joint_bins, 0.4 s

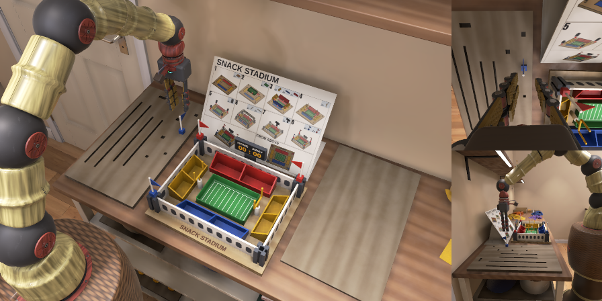R joints -7 24 26 77 0 52 2, 672 79 162, -1 -1 -100, 9 -100 1, 33. Torso joints 280. Base. Camera -91 -569 1085, 55 34 -76, 51 -86 -1

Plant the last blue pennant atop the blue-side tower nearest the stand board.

126 130 130 128 129 122 135 64 128 128 128 128
